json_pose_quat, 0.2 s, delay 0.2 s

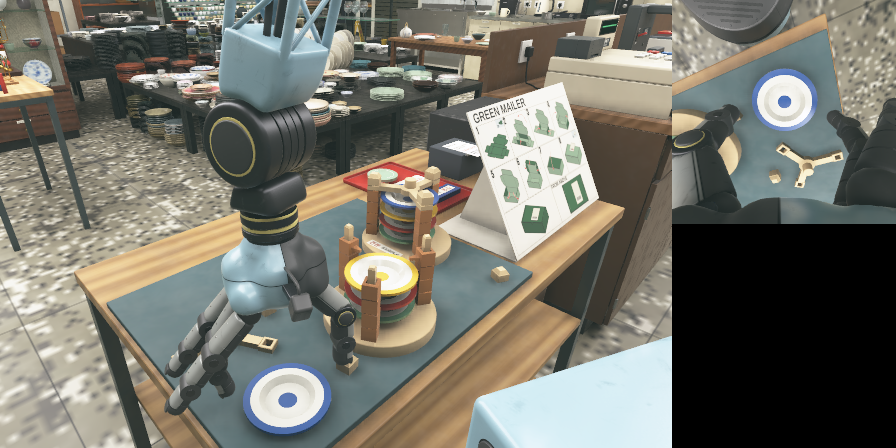R 458 267 72, -8 -1 -100, 0 100 -1, 122, tips 0 -74 176, 30 125 157, 0 72 178, -30 124 157. Camera 54 342 480, 83 -29 -47, -33 -94 0
{"arm": {"position": [0.458, 0.267, 0.072], "rotation": [0.042, 0.002, -0.999, 0.003], "gripper": 0.122, "thumb": [0.000, -0.074, 0.176], "index": [0.030, 0.125, 0.157], "middle": [0.000, 0.072, 0.178], "ring": [-0.030, 0.124, 0.157]}}

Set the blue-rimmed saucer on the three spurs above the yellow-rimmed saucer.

{"arm": {"position": [0.458, 0.267, 0.041], "rotation": [0.041, 0.002, -0.999, 0.001], "gripper": 0.118, "thumb": [0.000, -0.069, 0.176], "middle": [0.000, 0.069, 0.178], "ring": [-0.030, 0.125, 0.157]}}
